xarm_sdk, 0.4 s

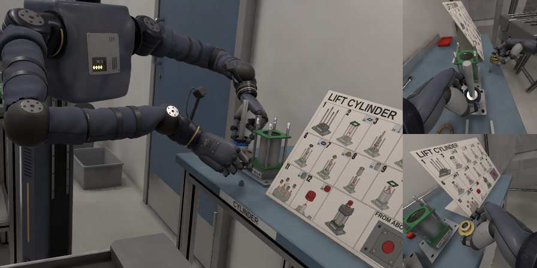R 577 21 64, 20 76 -61, 97 -25 0, 24, tips 15 20 125, 16 72 125, 6 45 63, -10 43 56, -22 41 51. L 486 195 84, -8 -49 -87, -99 17 0, 26, tips 16 -18 124, 15 -73 126, 6 -44 65, -10 -42 58, -22 -41 53. Base. Camera 1055 -956 427, -51 82 -26, 84 54 9
right.set_servo_cartesian([577.5, 20.6, 64.1, -179.8, -52.1, 75.3])
right.set_gripper_position(210)
right.move_thumb(15.4, 19.5, 124.5)
right.move_index(15.8, 71.9, 125.3)
right.move_middle(6.1, 44.6, 62.7)
right.move_ring(-10.4, 42.8, 55.8)
right.move_little(-21.9, 41.5, 50.6)
left.set_servo_cartesian([486.0, 194.6, 84.5, -179.9, -29.9, -99.9])
left.set_gripper_position(229)
left.move_thumb(16.3, -17.8, 124.3)
left.move_index(15.3, -73.0, 125.6)
left.move_middle(6.3, -44.4, 64.5)
left.move_ring(-9.9, -42.2, 57.7)
left.move_little(-21.7, -40.8, 52.6)
base.move(0.0, 0.0, 0.0)

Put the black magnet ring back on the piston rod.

right.set_servo_cartesian([577.2, 20.6, 64.5, -179.9, -52.1, 75.3])
right.set_gripper_position(73)
right.move_thumb(17.0, 32.7, 122.4)
right.move_index(16.8, 59.1, 122.6)
right.move_middle(6.1, 44.7, 62.7)
right.move_ring(-10.6, 43.1, 55.6)
right.move_little(-21.5, 41.5, 50.5)
left.set_servo_cartesian([485.3, 194.0, 79.1, -179.9, -29.9, -99.8])
left.set_gripper_position(97)
left.move_thumb(15.3, -24.8, 123.3)
left.move_index(15.3, -65.6, 124.6)
left.move_middle(6.3, -44.5, 64.6)
left.move_ring(-10.0, -41.6, 58.2)
left.move_little(-21.5, -40.8, 52.6)
base.move(-0.1, 0.0, 0.0)
